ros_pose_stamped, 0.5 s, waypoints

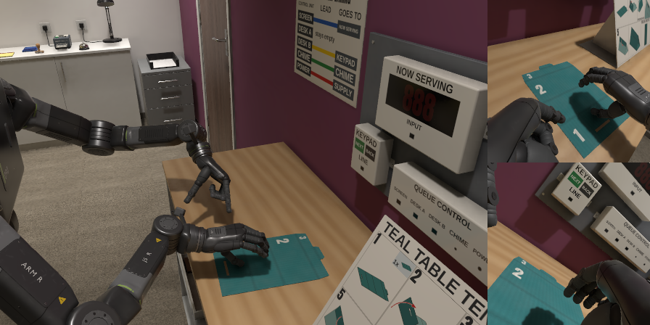R 563 -133 35, 56 -11 -82, 80 -17 57, 55, tips 15 12 124, 21 82 126, 4 83 125, -12 83 122, -27 85 109. L 502 29 100, -47 -56 -69, -84 52 15, 72, tips 15 12 123, 15 -106 124, 6 -43 74, -10 -40 67, -21 -39 60. Base. Camera 305 -856 695, 29 84 -46, 94 -34 -3
right_pose: {position: {x: 0.5625, y: -0.1326, z: 0.0354}, orientation: {x: 0.740, y: 0.602, z: 0.193, w: 0.231}}
right_gripper: {position: 0.0553}
right_thumb: {thumb_x: 0.0149, thumb_y: 0.0122, thumb_z: 0.1242}
right_index: {index_x: 0.0210, index_y: 0.0823, index_z: 0.1257}
right_middle: {middle_x: 0.0041, middle_y: 0.0826, middle_z: 0.1251}
right_ring: {ring_x: -0.0124, ring_y: 0.0831, ring_z: 0.1217}
right_little: {little_x: -0.0275, little_y: 0.0852, little_z: 0.1090}
left_pose: {position: {x: 0.5022, y: 0.0291, z: 0.0998}, orientation: {x: 0.471, y: -0.789, z: 0.130, w: 0.374}}
left_gripper: {position: 0.0718}
left_thumb: {thumb_x: 0.0151, thumb_y: 0.0123, thumb_z: 0.1230}
left_index: {index_x: 0.0153, index_y: -0.1056, index_z: 0.1237}
left_middle: {middle_x: 0.0061, middle_y: -0.0435, middle_z: 0.0743}
left_ring: {ring_x: -0.0096, ring_y: -0.0400, ring_z: 0.0665}
left_little: {little_x: -0.0209, little_y: -0.0392, little_z: 0.0598}
base: {forward: 0.0000, left: 0.0000, turn_left: 0.000}

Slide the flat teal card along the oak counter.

right_pose: {position: {x: 0.4819, y: -0.1301, z: 0.0321}, orientation: {x: 0.740, y: 0.603, z: 0.189, w: 0.231}}
right_gripper: {position: 0.0632}
right_thumb: {thumb_x: 0.0141, thumb_y: 0.0051, thumb_z: 0.1241}
right_index: {index_x: 0.0210, index_y: 0.0824, index_z: 0.1258}
right_middle: {middle_x: 0.0041, middle_y: 0.0819, middle_z: 0.1254}
right_ring: {ring_x: -0.0125, ring_y: 0.0834, ring_z: 0.1217}
left_pose: {position: {x: 0.5187, y: -0.0214, z: 0.0576}, orientation: {x: 0.472, y: -0.790, z: 0.129, w: 0.370}}
left_thumb: {thumb_x: 0.0150, thumb_y: 0.0120, thumb_z: 0.1231}
left_index: {index_x: 0.0156, index_y: -0.1057, index_z: 0.1242}
left_middle: {middle_x: 0.0061, middle_y: -0.0435, middle_z: 0.0742}
left_ring: {ring_x: -0.0097, ring_y: -0.0400, ring_z: 0.0660}
left_little: {little_x: -0.0207, little_y: -0.0393, little_z: 0.0597}
base: {forward: 0.0001, left: 0.0000, turn_left: 0.000}
